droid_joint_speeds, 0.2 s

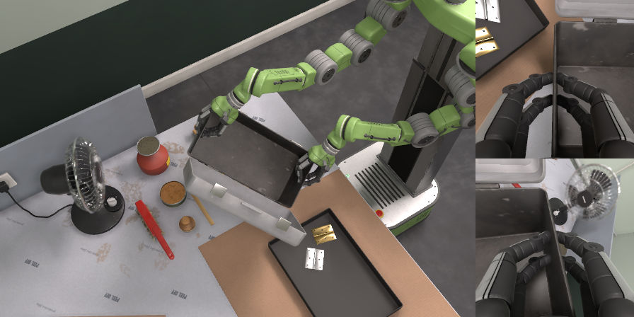R joints -7 58 26 38 10 -88 74, 864 -165 1178, 76 -16 -63, 42 -62 66, 0, tips 19 -10 145, 18 3 146, -18 3 144, -18 -11 145. L joints -17 -21 77 63 141 96 -54, 617 79 985, 65 -3 -76, 57 -64 51, 0, tips 18 6 145, 18 -6 146, -18 -5 145, -18 8 145. Torso joints 690. Camera 1158 740 2504, -22 -48 -85, -86 50 -6

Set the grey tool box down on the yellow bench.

[0.44, -1.20, 0.82, 0.80, 0.43, -0.60, 0.62, 1.00, 0.000, 0.000, 0.000, 0.000, -0.001, -0.005, 0.000, 0.000, 0.000, 0.000, 0.000, 0.000, -0.12, 0.01, 0.06, -0.11, 0.01, -0.05, -0.74, 1.00, 0.000, 0.000, 0.000, 0.000, 0.000, 0.000, 0.000, 0.000, 0.000, 0.000, 0.000, 0.000, 0.000]
